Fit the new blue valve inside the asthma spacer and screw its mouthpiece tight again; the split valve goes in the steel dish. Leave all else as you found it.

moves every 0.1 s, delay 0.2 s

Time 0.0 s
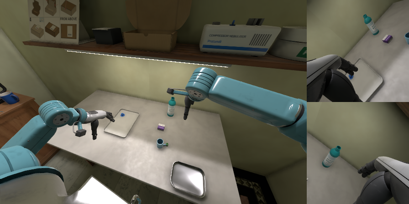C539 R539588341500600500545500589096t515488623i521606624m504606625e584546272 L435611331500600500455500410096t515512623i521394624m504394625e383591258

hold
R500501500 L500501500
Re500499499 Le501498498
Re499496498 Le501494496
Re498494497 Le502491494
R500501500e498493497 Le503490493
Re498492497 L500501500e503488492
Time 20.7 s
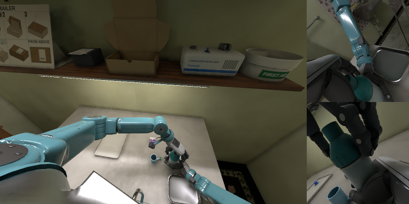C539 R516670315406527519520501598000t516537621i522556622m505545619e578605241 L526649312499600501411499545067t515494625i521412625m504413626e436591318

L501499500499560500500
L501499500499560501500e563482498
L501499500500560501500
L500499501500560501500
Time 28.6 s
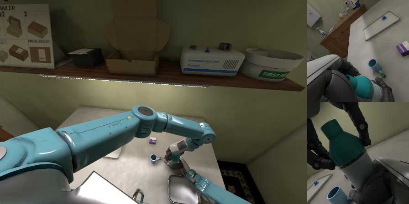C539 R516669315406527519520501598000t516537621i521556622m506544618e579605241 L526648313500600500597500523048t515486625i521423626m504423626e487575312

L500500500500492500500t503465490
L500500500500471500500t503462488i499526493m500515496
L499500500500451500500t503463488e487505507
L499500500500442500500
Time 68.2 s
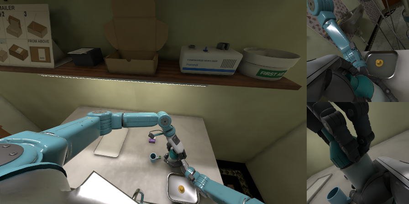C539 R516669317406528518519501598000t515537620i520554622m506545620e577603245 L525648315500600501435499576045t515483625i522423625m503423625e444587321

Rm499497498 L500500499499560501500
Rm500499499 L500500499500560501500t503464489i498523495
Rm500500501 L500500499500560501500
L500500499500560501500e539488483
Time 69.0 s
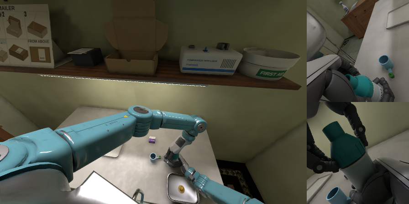C539 R516669317406528518520501598000t515537620i520554622m505546621e577603245 L526648315501600500586499552045t515483625i521422626m503423625e484576314

L499500500500502501500t500501500i500499500
Rt501523491m500499499 Lt500501500i500498500m500498500
Lt499501500i500498500m500497500
Lt499506500i500494500m500494500
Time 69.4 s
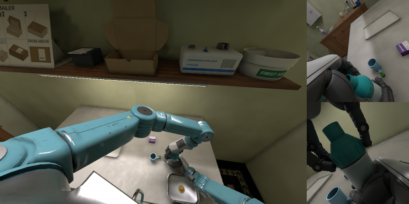C539 R516669317406528518520501598000t515537620i520554622m504545620e577603245 L526648315501600500597499524049t516485625i521421626m503421626e486575313

Lt499508500i500494500m500494500
L500500500t500505500i500497500m501497500
Lt500501500i500501500m501500500
Lt500499500i500501500
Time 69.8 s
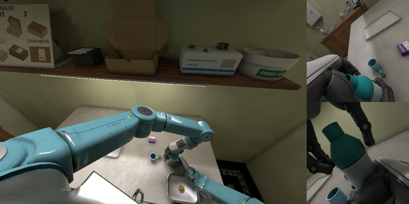C539 R516669317406528518519502598000t514537620i520554622m504546620e577603245 L526648315500600500597500524062t515492625i521415626m503415626e486575313

hold
Lt500499500
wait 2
L500500501500476500500t500503500i500497500m500497500
L500500501500452500500
L499500500500441500500
L499500500500441500500
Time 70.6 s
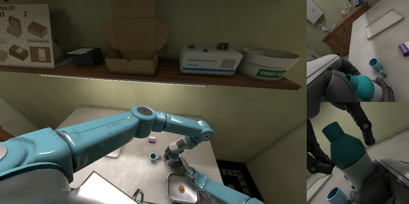C539 R516669317406528518519502598000t514537620i520554622m504546620e577603246 L526648315500600500593500536062t515492625i521415626m504415626e486576313

L500500500500441499500e458511517
L500500500500440499500
L500500500499440499500
L500500500499441499500
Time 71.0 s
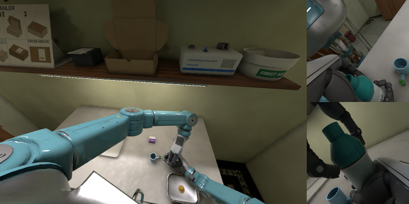C539 R516669317406528518519502598000t514537620i520554622m504546620e577603246 L526648315500600501533499594066t515494625i521413626m504413626e474581318

L500500500500441499500e440512503
L500500499500441499500
L500500498499442499500e449512492
L501499497499443499500e459527476
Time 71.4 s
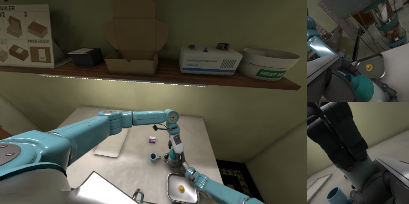C539 R516669317406528518519502598000t514537620i520554622m504546620e577603246 L526648315499600501458499591066t515494625i521413626m504413626e450587321

L501499498500444499500e470540461
L501500500501443499500
L501500501501442499500e495535456
L502499500502441499500
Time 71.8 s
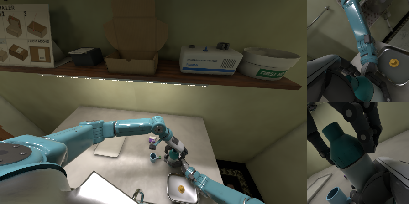C539 R516669317406528518519502598000t514537620i520554622m504546620e578603245 L526648314499600499402499519066t515494625i521413626m504413626e432597312

L501499500502440500500
L501499500501440500500t500499500i500501500m500502500
L501499500501440500500m500501500
Rt502522492m501497499 L501499500501441501500t501489500i500507500m500504500e551513461
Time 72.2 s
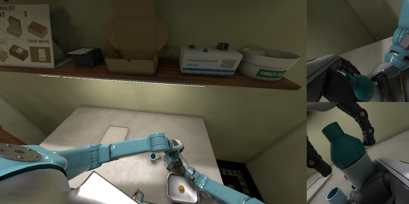C539 R516669317406528518519502598000t514537620i520554622m504546620e577603246 L526648315500600499421499438066t515494625i521413626m504413626e435611293

L501498499502459501500t500498500i500503500
L501499499502483501500t500494500i500507500m500509500
Rm500495497 Lt499492500i500510500m500512500
Lt500490500i500511500m500511500
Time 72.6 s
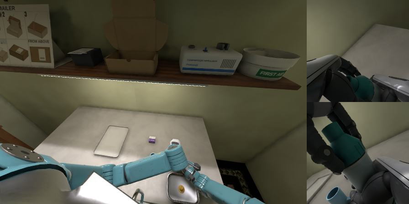C539 R516669317406528518519502598000t514537620i520554622m505546620e577603246 L526648315501600499483499402058t516489625i521417626m504415626e452617278

Lt500499499i500502499m500502499
Lt501483497i499510498m500505498
Lt502469492i499518495m500509496
L500499500500502500500t503462489i499524494m500513496
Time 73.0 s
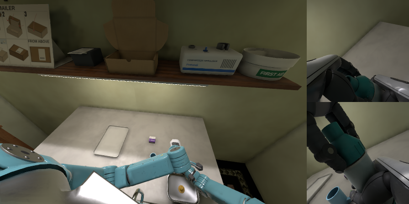C539 R516669317406528518519501598000t514537621i520554621m505545620e577603246 L526648315500600500490500401048t515487625i521423626m504424626e453617277

L501499500500519500500
L501499500500541500500t503462489i499526494m501515496
L499499500500554500500i499526493e454488538
L499500500499557500500
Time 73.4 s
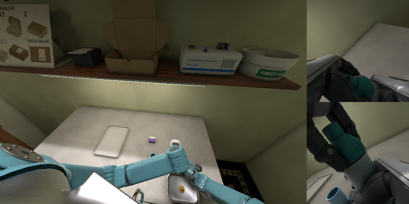C539 R516669317406528518519501598000t514537621i520554621m505545620e577603246 L526648315500600500479500402045t515484624i521424625m503424625e450617279

L499500500499558500500
L499500499499558500500t503464489i499524494m501514496
L499500500499557500500
L499500501498557500500t503465490i499523494m501513496
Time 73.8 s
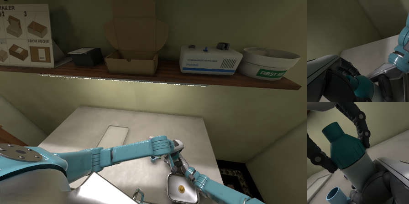C539 R516669317406528518519501598000t514536621i520554621m505545620e578603245 L526648315499600501415500448045t515484625i521424625m503424625e434610296

L499500501498557500500
L499500501499558500500t502466490
L499500501499558500500m501513497
L500500501499558500500
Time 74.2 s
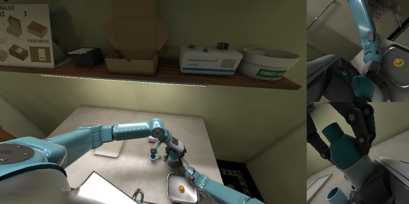C539 R516669317406528518519501598000t514536621i520554621m505545620e577603245 L526648315499600501404499528045t515484624i521424625m504424625e433596313

L500500501499558500500
L500500501500558500500
L500500500500558501500
L500500500500558501500
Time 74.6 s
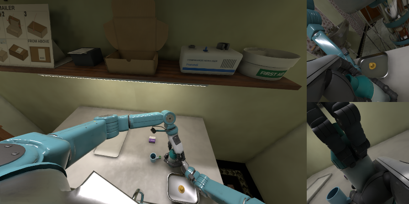C539 R516669317406528518519502598000t515536621i520554621m505545620e578603245 L526648315501600500457500590045t515484624i521424625m504424625e451590319

L500500500500558501500
L500500500500558501500e546481487
L500500501501558501500t502467491i499522494
L500500501501557501500e527485490
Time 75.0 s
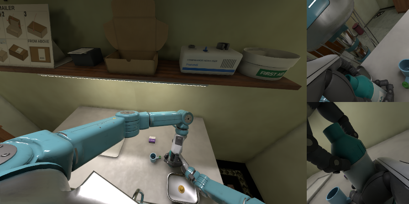C539 R516669317406528518519502598000t515536621i520554621m505545620e577603246 L526649315501600500538500592045t515484624i521424625m504424626e474583316

L500499501500548501500
L500500500500536501500
L500500500500529501500
L501499500500527500500e505489503
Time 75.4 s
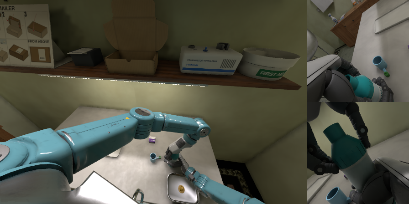C539 R516669317406528518519502598000t515536621i520554621m505545620e577603246 L526649315501600500590499544045t516484624i521424625m504424626e485577313

L500499501500520500500e507479506
Lt495466491
L500500501501503501500
L500500501t491466491
